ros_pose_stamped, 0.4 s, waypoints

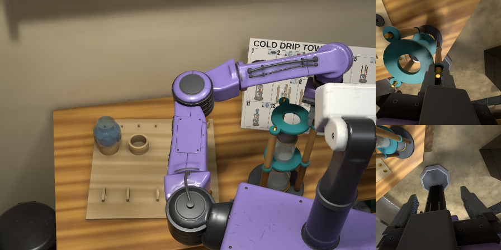R 340 -109 409, 0 0 -100, 0 -100 0, 94. L 507 32 327, 1 0 -100, -5 -100 0, 18. Base. Camera -529 100 1377, 65 17 -74, 28 -96 2
right_pose: {position: {x: 0.3402, y: -0.1088, z: 0.4090}, orientation: {x: -1.000, y: 0.001, z: -0.001, w: 0.000}}
right_gripper: {position: 0.0940}
left_pose: {position: {x: 0.5065, y: 0.0316, z: 0.3273}, orientation: {x: -1.000, y: 0.026, z: -0.003, w: 0.000}}
left_gripper: {position: 0.0178}
base: {forward: 0.0000, left: 0.0000, turn_left: 0.000}

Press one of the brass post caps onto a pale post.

right_pose: {position: {x: 0.3418, y: -0.1089, z: 0.4087}, orientation: {x: -1.000, y: 0.001, z: -0.001, w: 0.000}}
left_pose: {position: {x: 0.5068, y: 0.0315, z: 0.3320}, orientation: {x: -1.000, y: 0.026, z: 0.001, w: 0.003}}
left_gripper: {position: 0.0080}
